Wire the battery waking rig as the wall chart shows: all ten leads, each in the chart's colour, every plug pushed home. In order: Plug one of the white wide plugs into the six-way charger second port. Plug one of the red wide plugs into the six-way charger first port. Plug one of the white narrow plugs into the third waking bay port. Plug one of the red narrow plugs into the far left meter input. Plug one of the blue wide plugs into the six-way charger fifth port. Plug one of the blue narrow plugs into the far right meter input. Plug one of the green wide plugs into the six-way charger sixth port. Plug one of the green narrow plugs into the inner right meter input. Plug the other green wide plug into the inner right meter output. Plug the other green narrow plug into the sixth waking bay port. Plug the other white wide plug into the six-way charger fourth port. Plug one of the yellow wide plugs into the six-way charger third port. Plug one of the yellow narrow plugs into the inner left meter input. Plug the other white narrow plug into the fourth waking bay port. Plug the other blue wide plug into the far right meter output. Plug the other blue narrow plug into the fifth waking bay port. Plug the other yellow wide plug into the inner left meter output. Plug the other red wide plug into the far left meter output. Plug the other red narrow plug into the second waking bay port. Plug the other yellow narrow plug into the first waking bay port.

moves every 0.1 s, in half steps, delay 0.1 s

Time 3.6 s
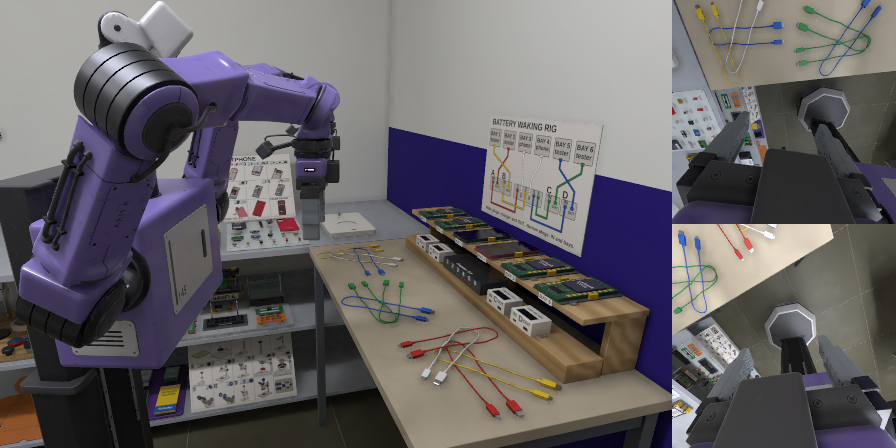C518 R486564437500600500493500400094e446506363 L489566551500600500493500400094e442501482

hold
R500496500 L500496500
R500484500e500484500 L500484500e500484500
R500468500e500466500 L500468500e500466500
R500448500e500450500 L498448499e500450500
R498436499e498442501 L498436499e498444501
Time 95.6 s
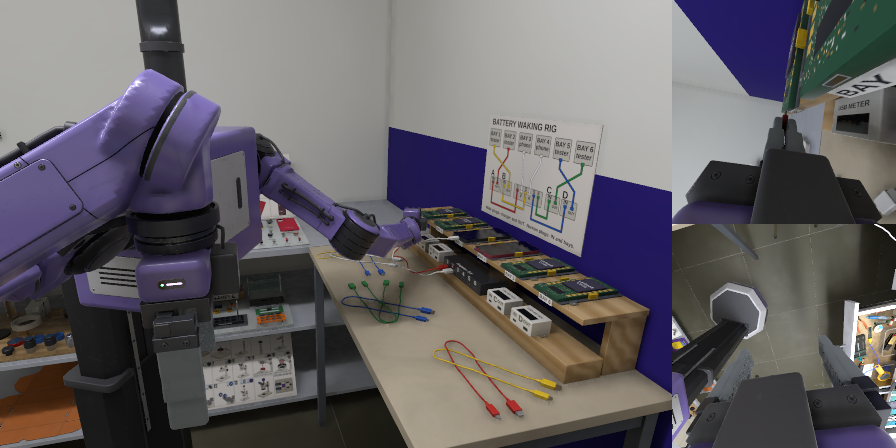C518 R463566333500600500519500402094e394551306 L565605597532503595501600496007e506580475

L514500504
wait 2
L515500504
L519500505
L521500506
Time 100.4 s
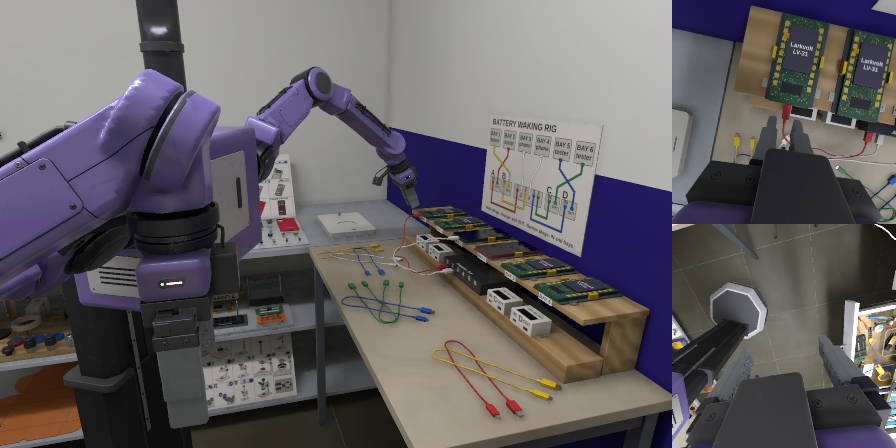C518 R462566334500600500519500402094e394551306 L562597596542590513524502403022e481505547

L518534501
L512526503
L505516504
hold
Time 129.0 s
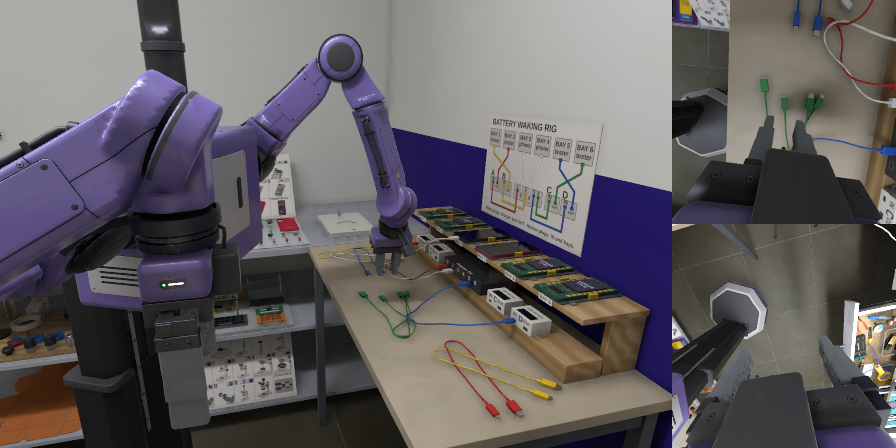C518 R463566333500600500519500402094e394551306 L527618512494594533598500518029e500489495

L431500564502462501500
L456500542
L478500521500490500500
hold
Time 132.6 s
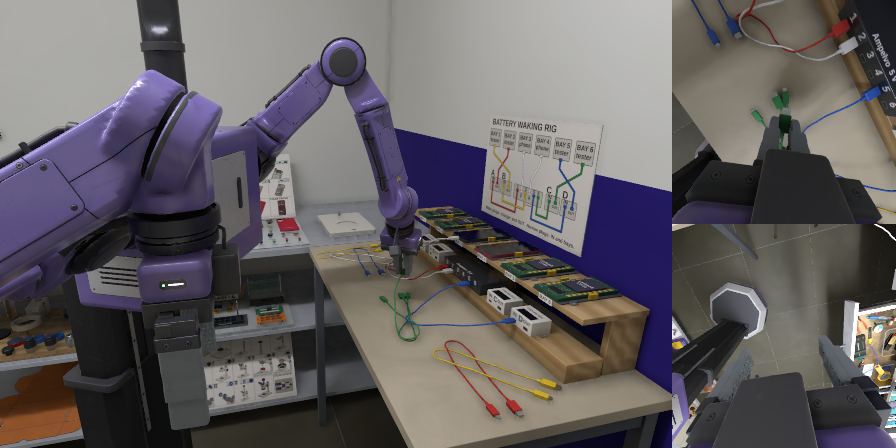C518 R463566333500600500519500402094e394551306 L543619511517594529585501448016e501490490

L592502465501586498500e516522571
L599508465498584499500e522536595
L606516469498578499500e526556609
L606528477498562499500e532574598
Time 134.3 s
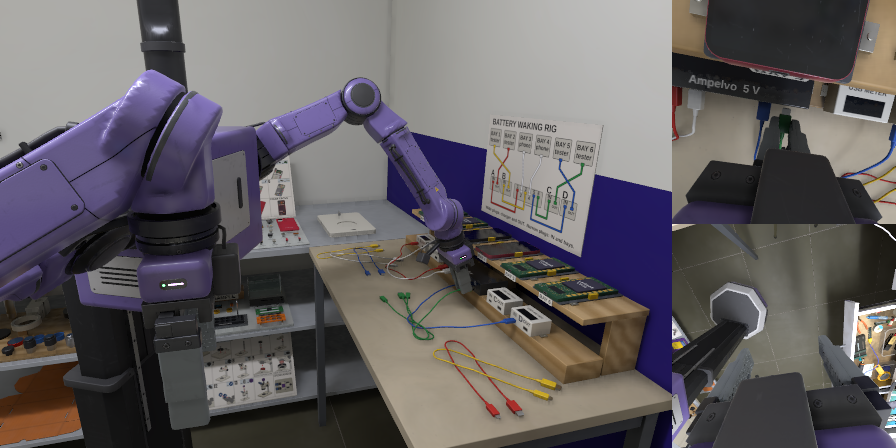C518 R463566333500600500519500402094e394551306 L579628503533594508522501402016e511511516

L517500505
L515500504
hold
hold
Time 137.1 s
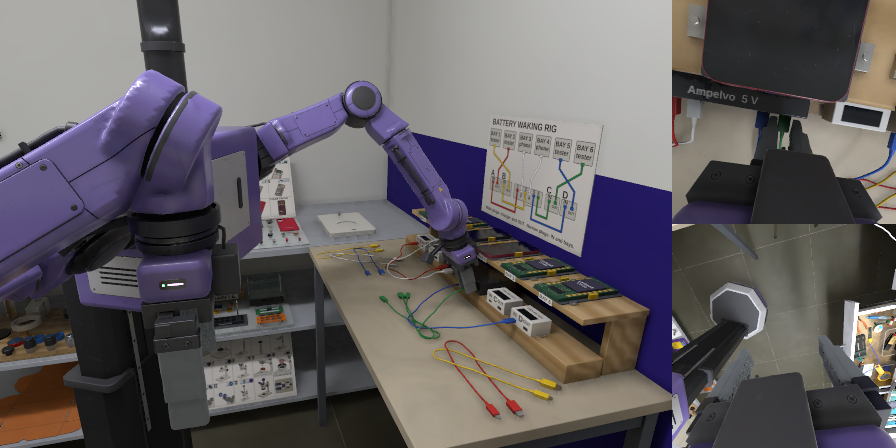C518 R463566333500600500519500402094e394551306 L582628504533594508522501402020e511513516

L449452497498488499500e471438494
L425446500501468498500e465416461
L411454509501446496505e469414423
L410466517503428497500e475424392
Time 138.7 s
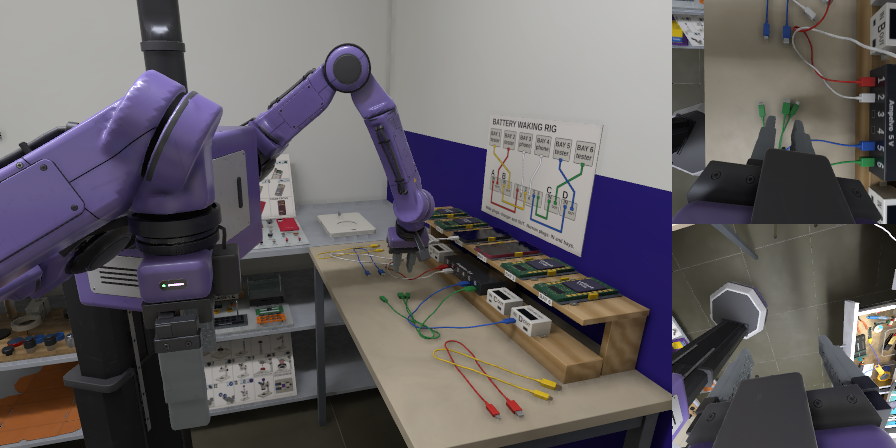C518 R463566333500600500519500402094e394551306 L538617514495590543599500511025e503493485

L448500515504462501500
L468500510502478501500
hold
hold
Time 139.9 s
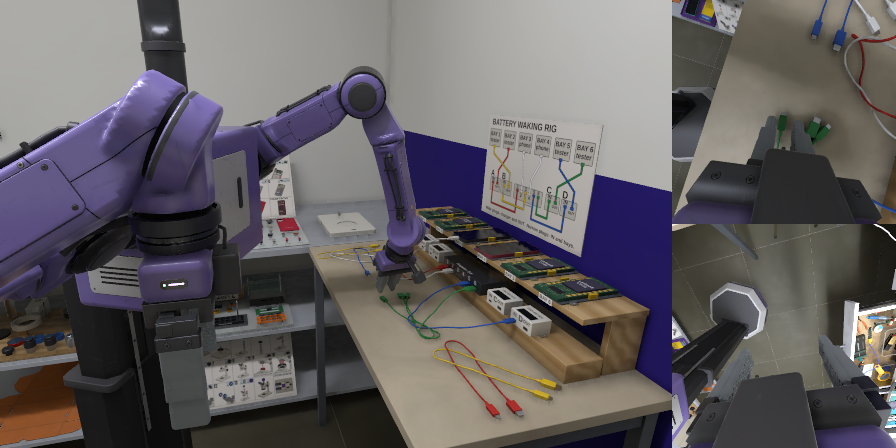C518 R463566333500600500519500402094e394551306 L529634516484589543594501534025e511507479

Le507518496
hold
hold
L500500500500502500475
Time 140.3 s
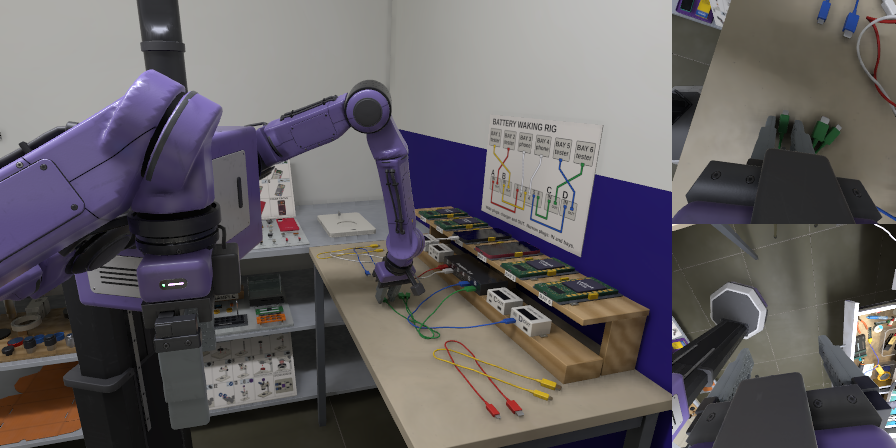C518 R463566333500600500519500402094e394551306 L529640516484589543594500534025e514512478

hold
hold
hold
hold
hold
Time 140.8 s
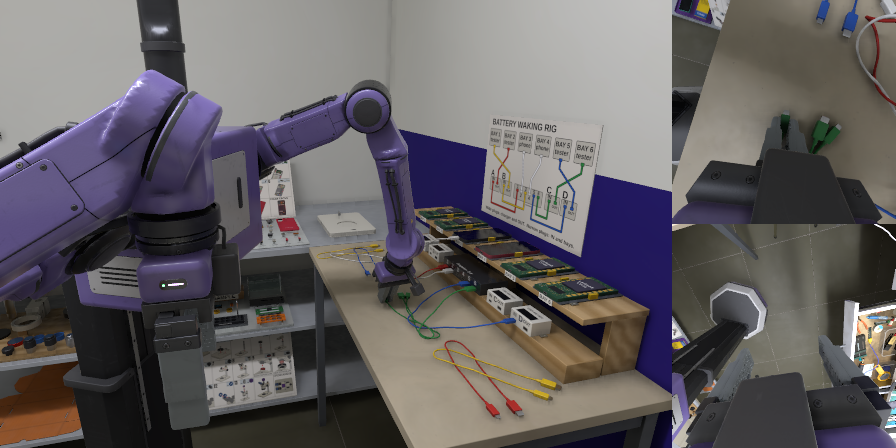C518 R463566333500600500519500402094e394551306 L529640516485589543594500533012e514512478

L505478495
L513452489500504500500
L528424481500522500500
L539410471500544500500e455424490
L552414462500564500500
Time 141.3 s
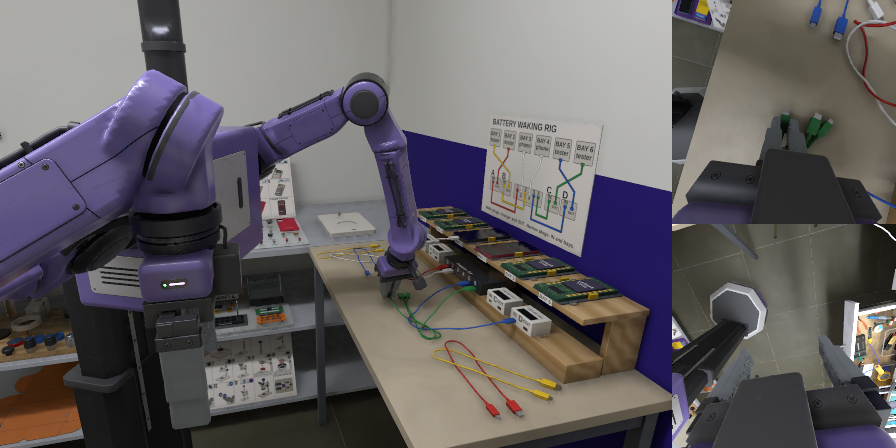C518 R463566333500600500519500402094e394551306 L531634514486589543595500530012e511507478

L560428454500576500500
L567448452500582500500
L570464449500584500500
L570476449500584500500e479484480
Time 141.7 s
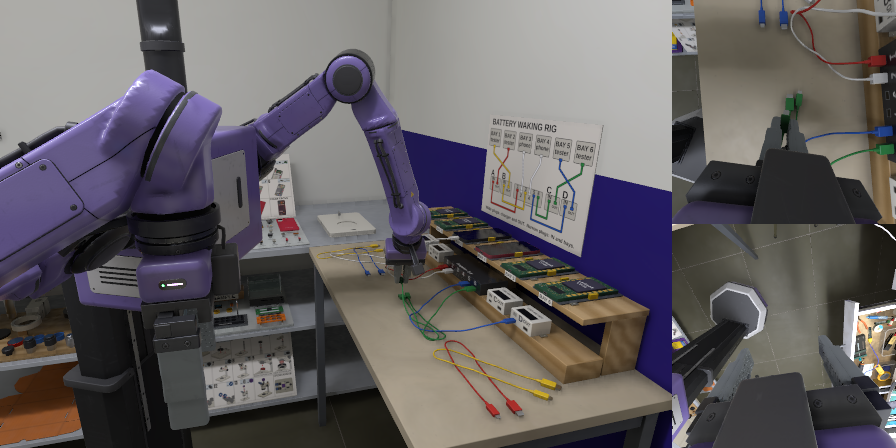C518 R463566333500600500519500402094e394551306 L540622508504589545600500491012e504497474

L570484447500584500500e486492484
L570490449500586500500e492498485
L570494447501586498500e496502484
L574498448501586498500e501508488
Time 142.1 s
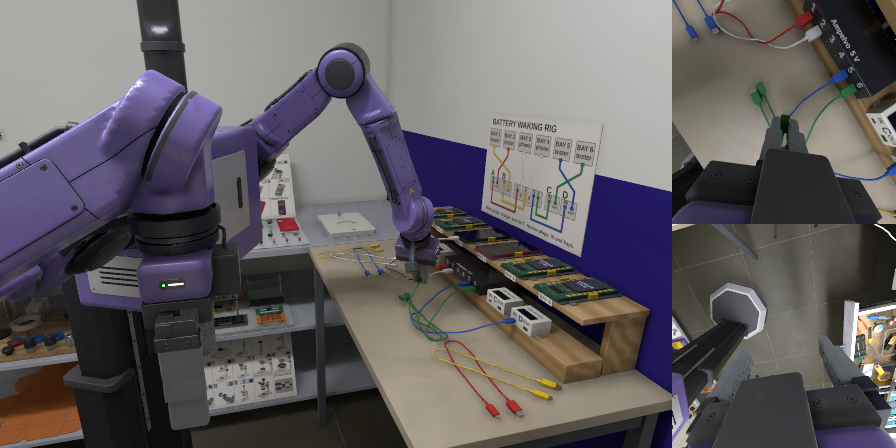C518 R463566333500600500519500402094e394551306 L552618499523589538584501446012e501495471

L577502446498584499500e510514494
L584510448498582499500e520522510
L592516450500576500500e535530532
L594530459500562500500e548540561
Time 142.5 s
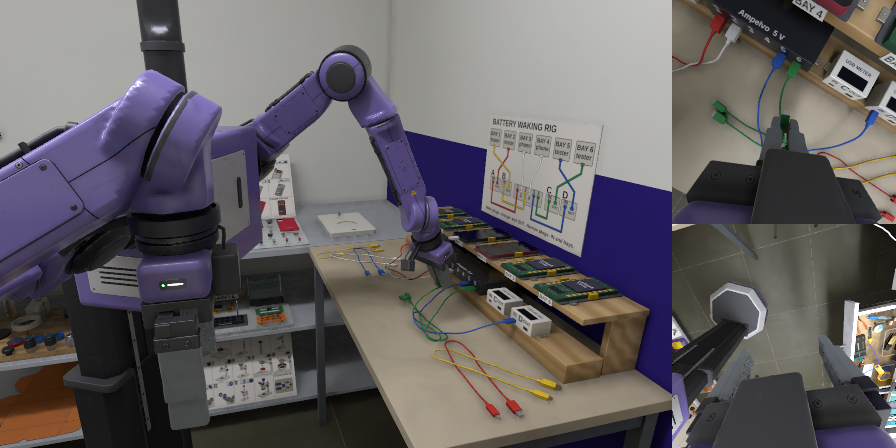C518 R463566333500600500519500402094e394551306 L564619491539589523550501413012e502497471

L590540473500542500500e555550579
L575542489498522499500e549554571
L555538503e538550552
L533524507e522534527
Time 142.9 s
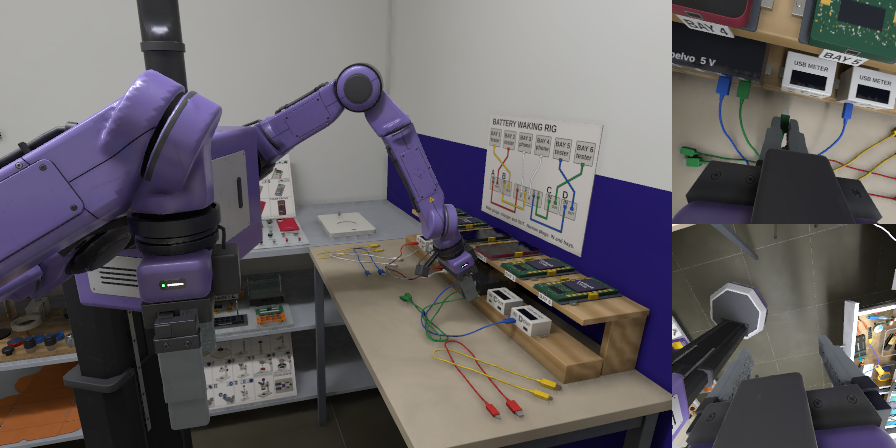C518 R463566333500600500519500402094e394551306 L578624485543589511523501403012e510504482

L515512504501500498500e511518511
Le503506503
hold
hold
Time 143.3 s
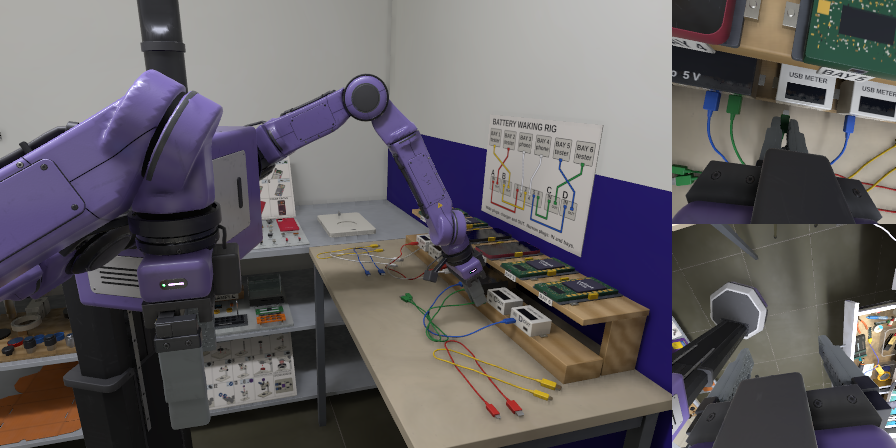C518 R463566333500600500519500402094e394551306 L583627486544589511522501402012e513508486

hold
hold
L504500501
L510500503
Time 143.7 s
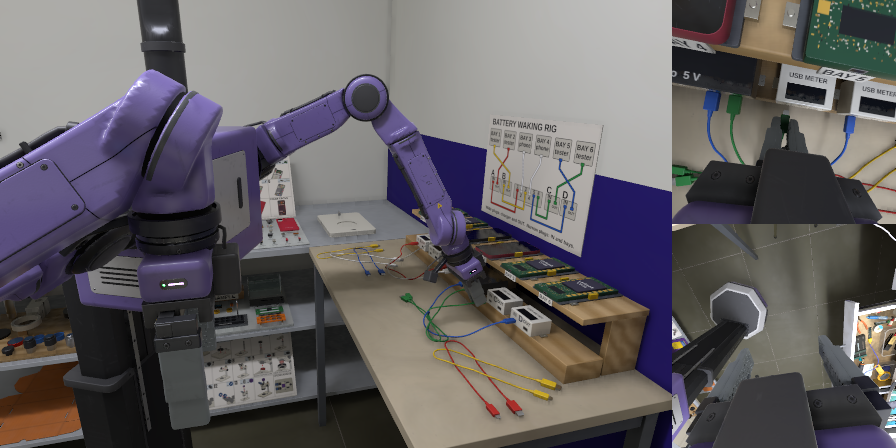C518 R463566333500600500519500402094e394551306 L583627486544589511522501402012e513508486

L514500504
L517500505
L515500504
L515500504
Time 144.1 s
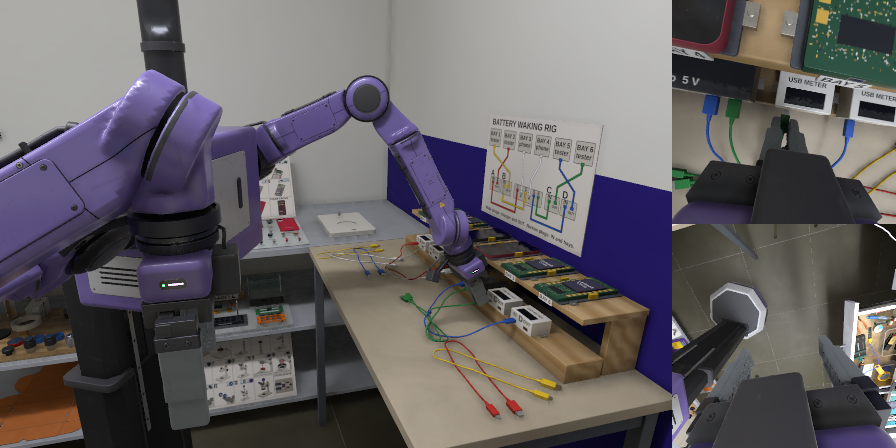C518 R463566333500600500519500402094e394551306 L584627486544589511522501402012e514509489

L518500503
L522500504
L526500505
L526500505
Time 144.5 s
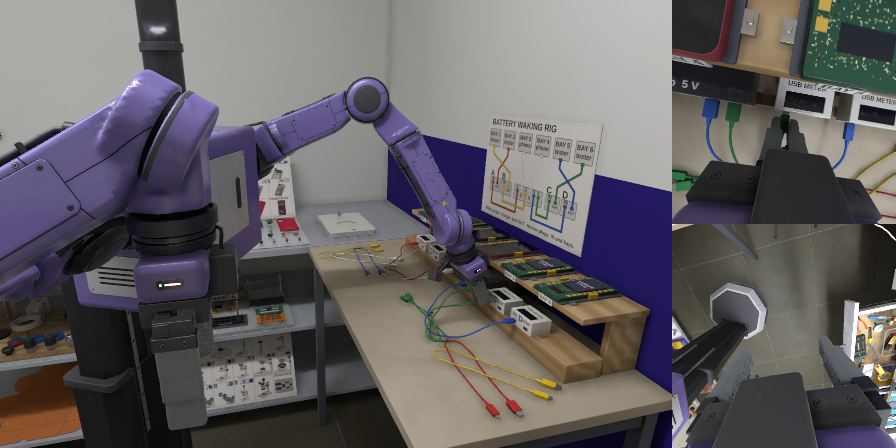C518 R462566333500600500519500402094e394551306 L585627487543590511522501403012e514510493

hold
hold
hold
hold
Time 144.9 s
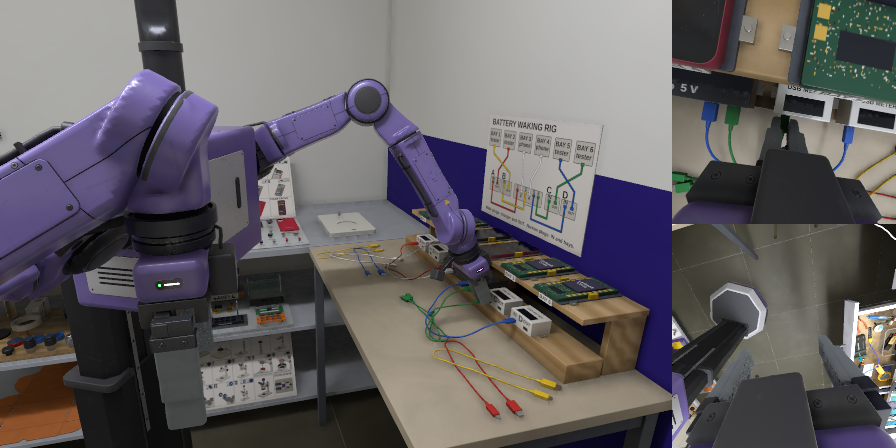C518 R462566333500600500519500402094e394551306 L586627487543590511522501403012e515511495

L508500502
L498500499
L496500499
hold
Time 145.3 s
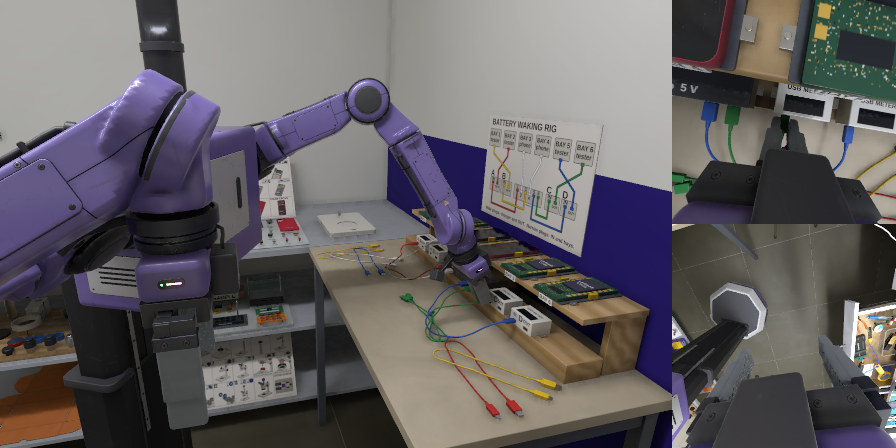C518 R463566333500600500519500402094e394551306 L586627487544589510522500403012e515511493

hold
hold
L498500499498502499510
L498500499498500499507
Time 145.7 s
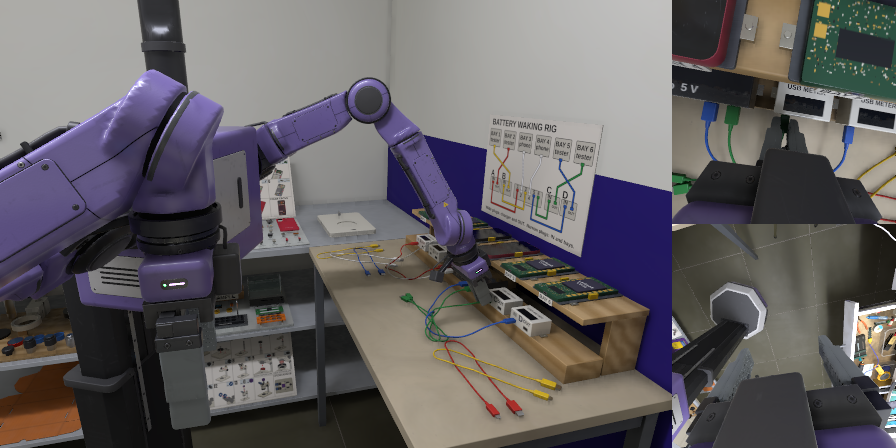C518 R463566333500600500519500402094e394551306 L586627487544589511522501403012e514510490

hold
L498500499500500500500
L496496499
L482478499
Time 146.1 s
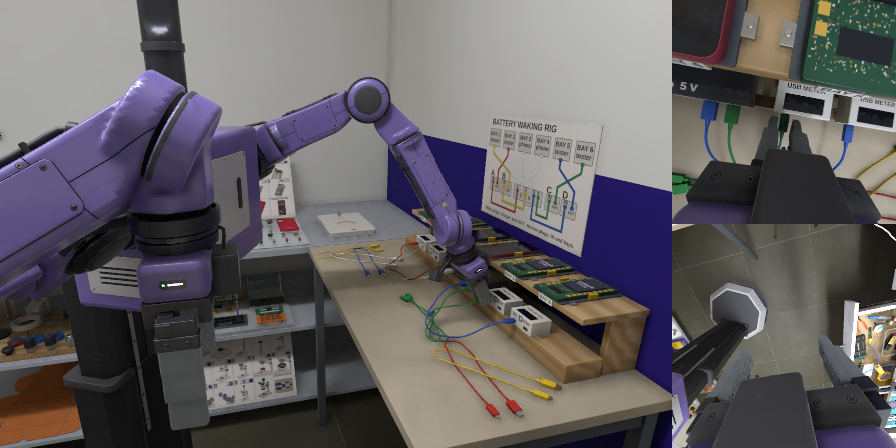C518 R463566333500600500519500402094e394551306 L586627487545589510522500403019e514510490

L463456500500496500500
L441446511500476500500
L425448525500452500510e456436457
L422462537499428502500e463454459
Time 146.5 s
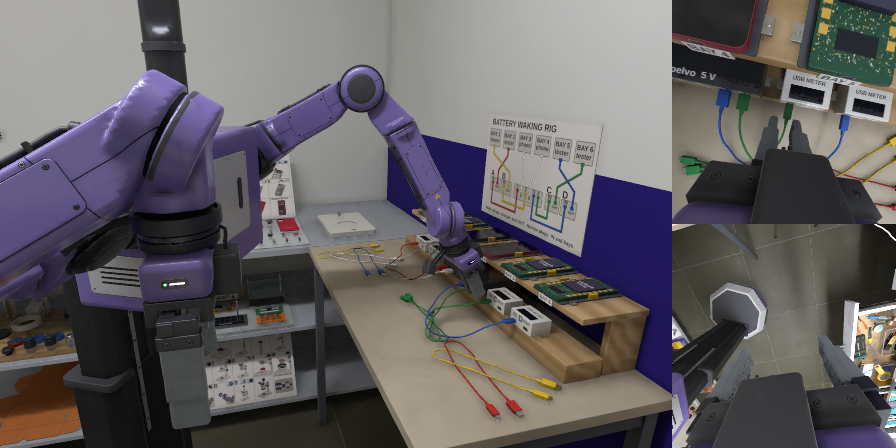C518 R463566333500600500519500402094e394551306 L580621487544589513528500404019e511503486

L428476545499416502500e473470470
L436488547501410502500e485486479
L442496546501408502500e495496488
L444500545501408502500e502502494
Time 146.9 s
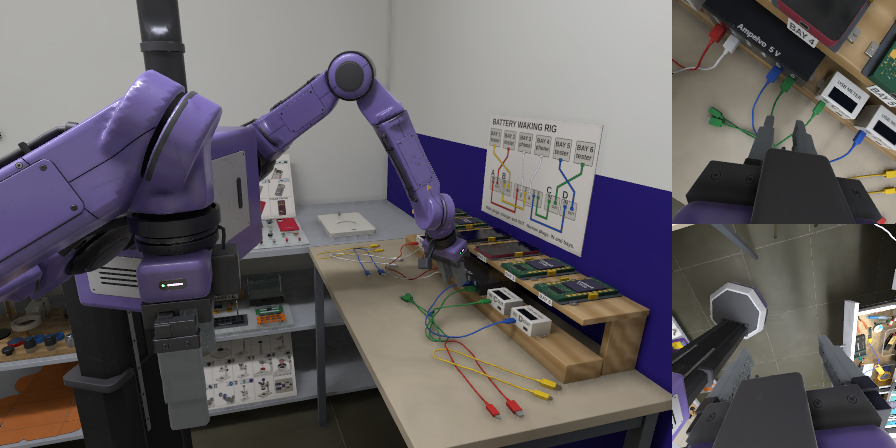C518 R463566333500600500519500402094e394551306 L568617494534589530567500426029e505497480

L447500544500408500500e506508500
L449502544500408500500
L450502547500408500500
L450502547499410502500
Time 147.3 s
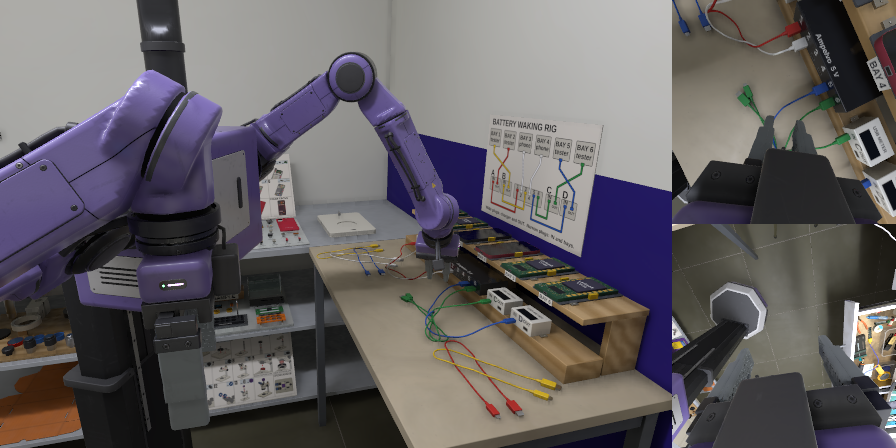C518 R463566333500600500519500402094e394551306 L560617501514589543595500469029e506498480

L448502548499410502500
L445502549499414502500e511510528
L443504551502420501500e510508532
L448502548502432501500e508504533
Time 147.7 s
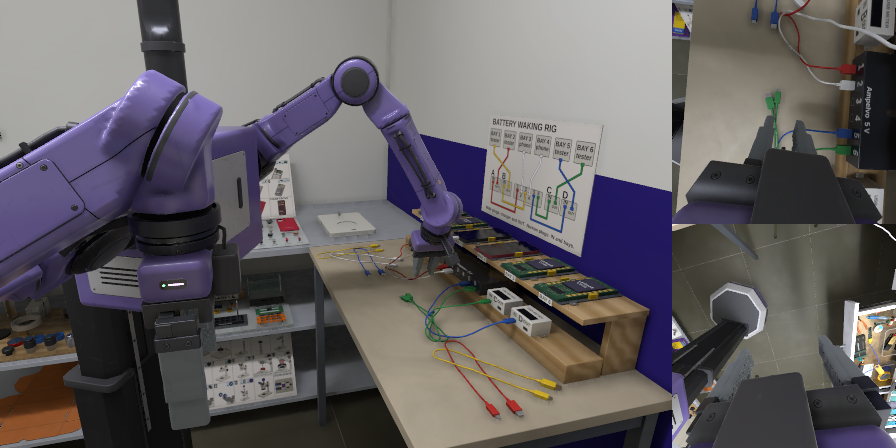C518 R463566333500600500519500402094e394551306 L551617509491589544598500519029e507499482

L454502541502448501500
L470500527500468500500
L484500514500484500500
hold
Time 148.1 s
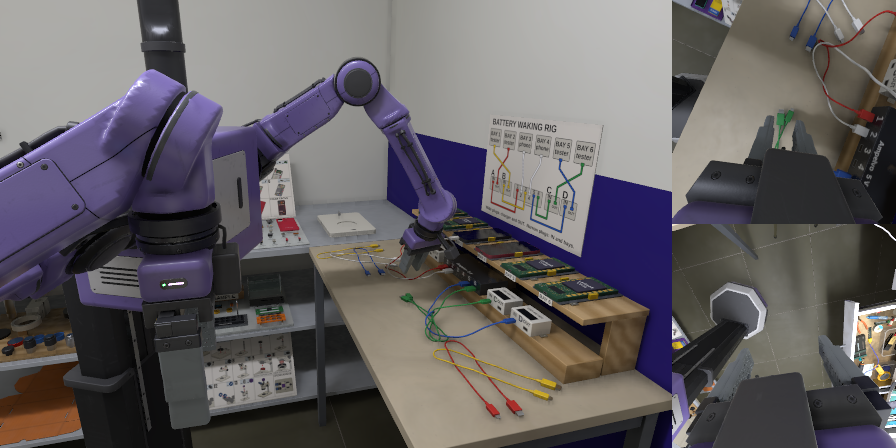C518 R463566333500600500519500402094e394551306 L544618515480589540589500545029e508500487

hold
hold
L503522513492508498486
L505544528483518493500
L507568543470532490500
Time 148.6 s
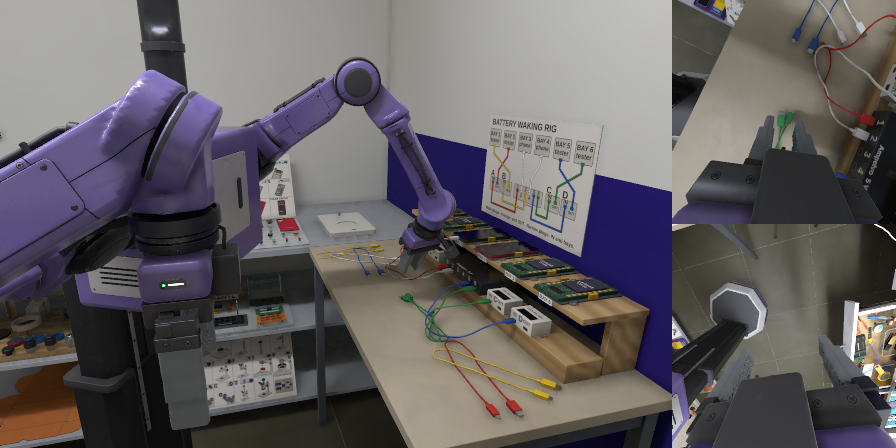C518 R463566333500600500519500402094e394551306 L544618516479589540589500546017e508500488

L507580550461542485500
L505586549461540485500
L505584543468534489500
L502572530479522492500
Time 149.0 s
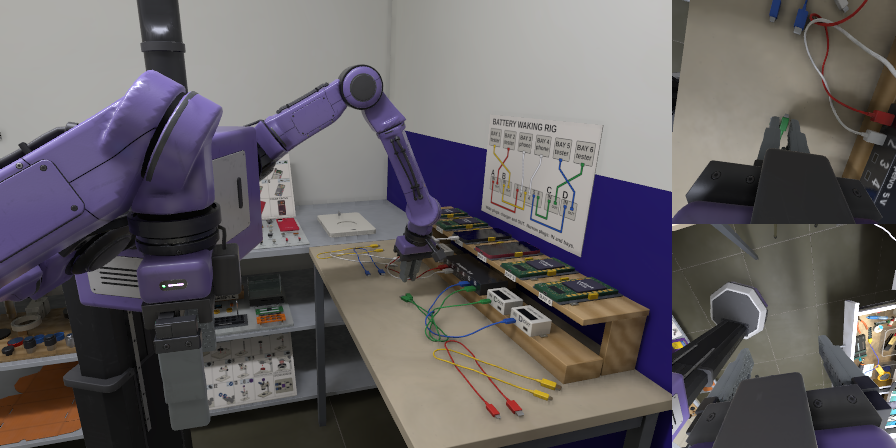C518 R463566333500600500519500402094e394551306 L545630523491596525596501528015e510503503

L504556518e510544546
L500534506
L501516502498502499485
L500506500500500500500
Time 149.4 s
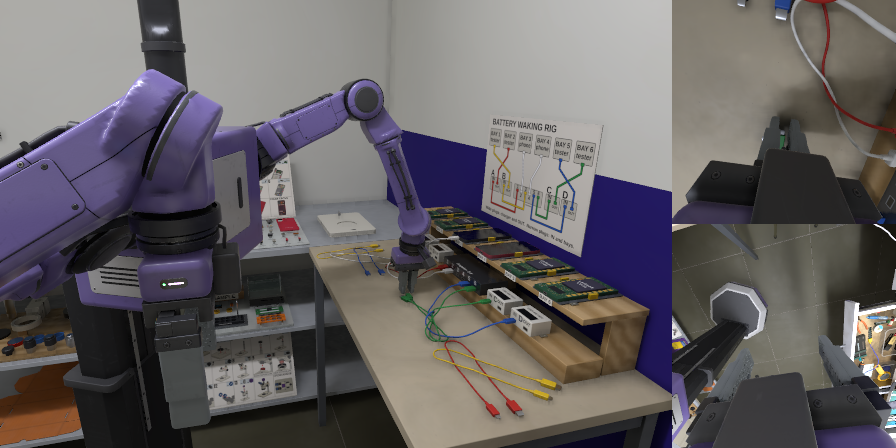C518 R463566333500600500519500402094e394551306 L546640527496598517598501518015e512510513

hold
hold
hold
L508500500
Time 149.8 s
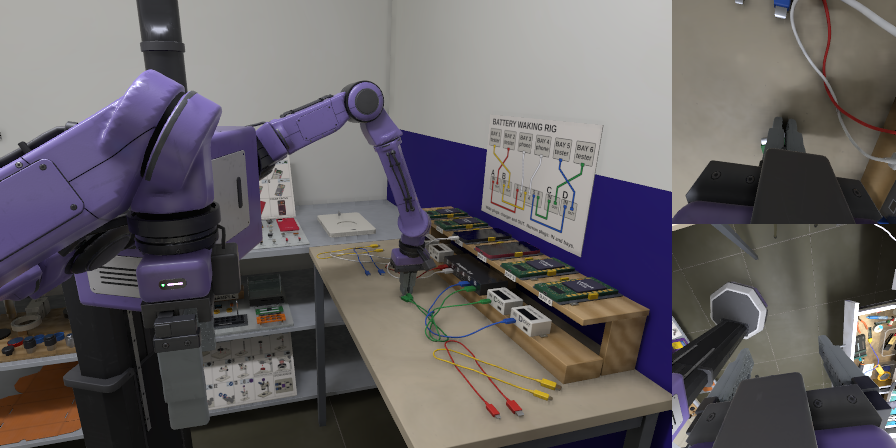C518 R463566333500600500519500402094e394551306 L546641527496598517598500518007e512511513

L516498500
L527498501
L531500502
L528500503
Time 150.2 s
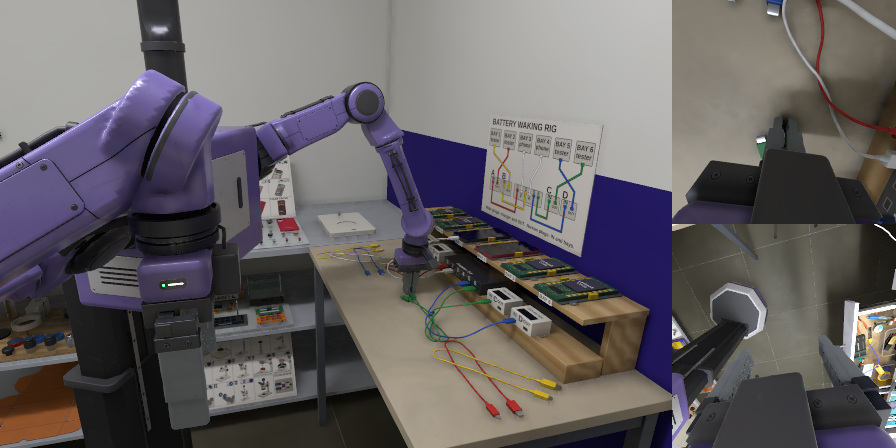C518 R463566333500600500519500402094e394551306 L548641527496598517598501518007e512512513

L522502502500500500510
L514502502501500498507
L506500500
L502488501
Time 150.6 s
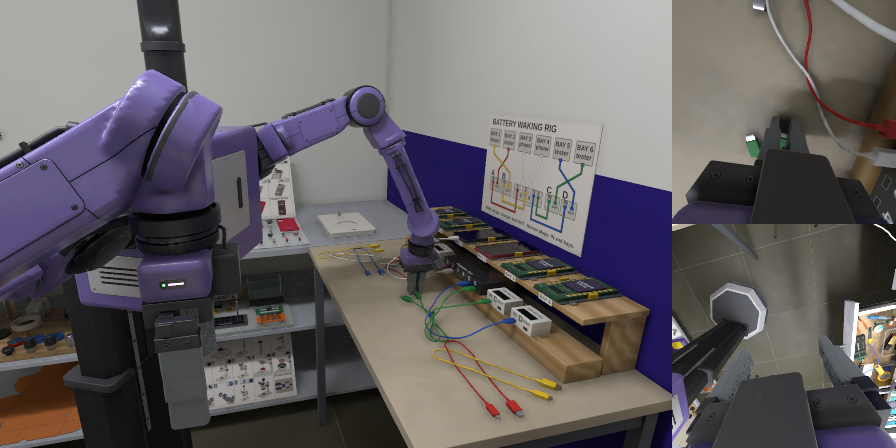C518 R463566333500600500519500402094e394551306 L552641527496598517598501518014e513514514

L499474498
L496458493506492502500
L490444485512484503515
L481432472523470508500e494452422
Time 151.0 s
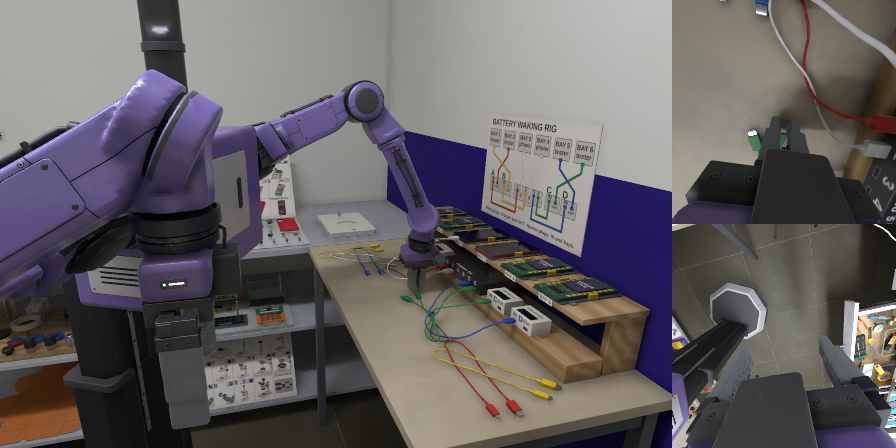C518 R463566333500600500519500402094e394551306 L552637527496598518598500520014e512511513

L474424460530460510500e492452398
L471424453534458513500e492462392
L469430452532460513500e491474402
L474442458526468511500e489480427
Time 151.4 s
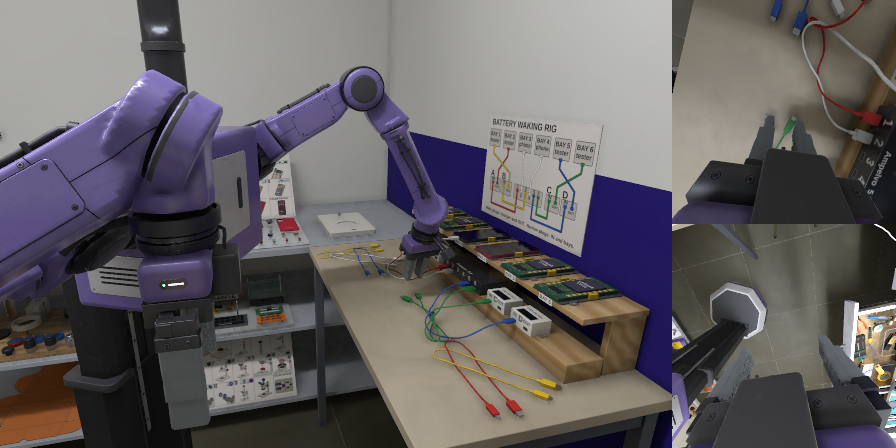C518 R463566333500600500519500402094e394551306 L548625521486594531592500540029e511503499

L478456467518476509500e489486449
L485472479511486507500
hold
hold
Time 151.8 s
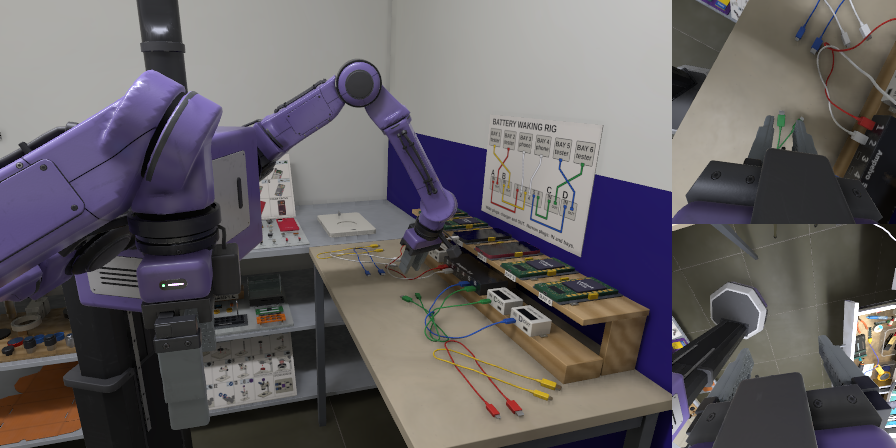C518 R463566333500600500519500402094e394551306 L544618515477589538586500551029e509500489

hold
hold
L502532501500496500497
L504564501500492500500e530554481
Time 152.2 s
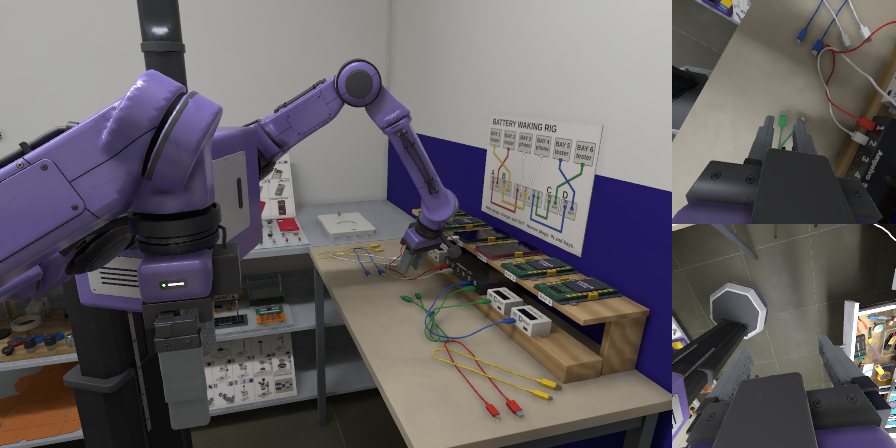C518 R463566333500600500519500402094e394551306 L544618515476589539586500552029e509500488

L504596501500488500500
L506608502500488500500
L504598501
L502578501
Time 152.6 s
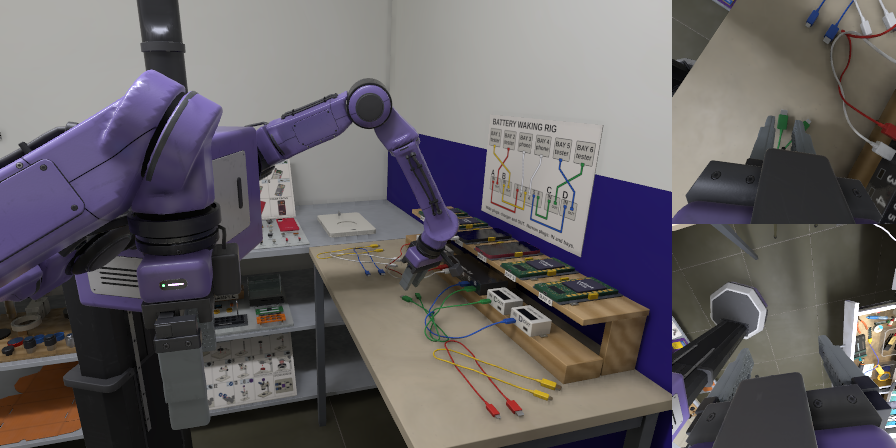C518 R463566333500600500519500402094e394551306 L545632515473589537582501557026e514511486

L500548500
hold
hold
hold
